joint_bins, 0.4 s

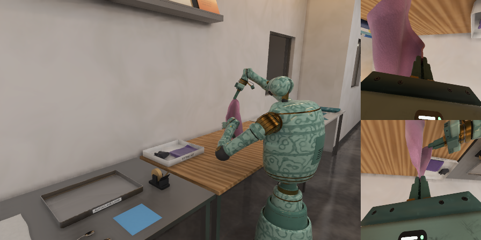R joints 125 35 -76 95 141 -119 80, 500 -130 479, 37 20 -91, -42 91 2, 3. L joints 52 22 -55 121 43 -69 48, 507 -48 253, 64 -67 -37, 73 68 3, 4. Torso joints 322. Base. Camera -444 1450 706, 68 -70 -22, -71 -70 -1

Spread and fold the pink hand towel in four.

117 132 140 132 135 125 91 0 161 155 129 142 201 97 119 13 128 128 128 128
